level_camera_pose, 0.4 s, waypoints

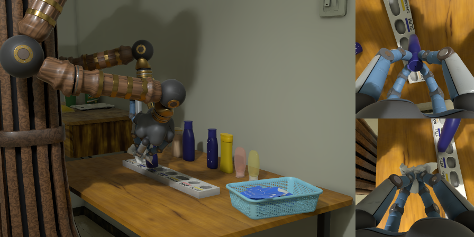R -116 349 1591, -35 71 62, 86 50 -9, 0, tips 0 -10 181, 13 3 182, 2 10 180, -12 -3 181. L -111 315 1813, 6 98 -17, -41 -13 -90, 25, tips 0 23 179, 22 0 178, -2 -21 177, -23 2 178. Camera 495, 0 15 99, 100 1 0
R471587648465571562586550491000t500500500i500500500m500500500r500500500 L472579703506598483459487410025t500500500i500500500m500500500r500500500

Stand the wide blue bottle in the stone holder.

Rt500518489i475497485m498480487r523503486 L483579704496600499475498403010t500475485i466499476m502533478r536498476
